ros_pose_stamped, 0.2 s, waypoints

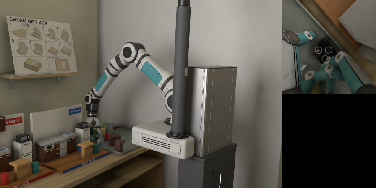R 601 82 12, -16 14 -98, 99 4 -16, 54, tips 0 -59 147, -13 4 121, 10 20 135, -9 21 135, 20 7 93. Base. Camera -687 1110 534, 66 -74 -14, -74 -67 3
pose: {position: {x: 0.6012, y: 0.0817, z: 0.0122}, orientation: {x: -0.693, y: -0.713, z: 0.008, w: 0.108}}
gripper: {position: 0.0536}
thumb: {thumb_x: 0.0000, thumb_y: -0.0592, thumb_z: 0.1467}
index: {index_x: -0.0135, index_y: 0.0035, index_z: 0.1210}
middle: {middle_x: 0.0097, middle_y: 0.0205, middle_z: 0.1348}
ring: {ring_x: -0.0090, ring_y: 0.0206, ring_z: 0.1345}
little: {little_x: 0.0198, little_y: 0.0068, little_z: 0.0927}
base: {forward: 0.0000, left: 0.0000, turn_left: 0.000}

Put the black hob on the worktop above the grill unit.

pose: {position: {x: 0.6007, y: 0.0818, z: 0.0118}, orientation: {x: -0.693, y: -0.713, z: 0.013, w: 0.109}}
gripper: {position: 0.0433}
thumb: {thumb_x: 0.0000, thumb_y: -0.0442, thumb_z: 0.1467}
index: {index_x: -0.0154, index_y: 0.0050, index_z: 0.1194}
middle: {middle_x: 0.0098, middle_y: 0.0206, middle_z: 0.1347}
ring: {ring_x: -0.0092, ring_y: 0.0196, ring_z: 0.1346}
little: {little_x: 0.0197, little_y: 0.0063, little_z: 0.0935}
base: {forward: 0.0001, left: 0.0001, turn_left: -0.001}
